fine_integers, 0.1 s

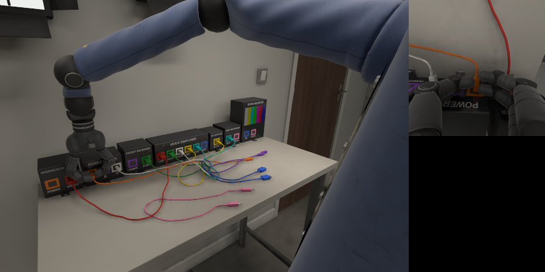R 843 171 42, 7 0 -100, 1 100 0, 5, tips 0 -16 158, 15 11 158, -15 13 160. Base. Camera 82 250 423, 77 -55 -33, -58 -81 0
84314,17123,4202,153,30759,44,519,0,-1576,15827,1517,1122,15838,-1517,1264,15953,0,0,0

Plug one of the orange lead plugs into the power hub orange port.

84744,17183,4334,452,30850,69,1856,0,-2148,15840,1517,1934,16010,-1517,2053,16010,-7,-3,1
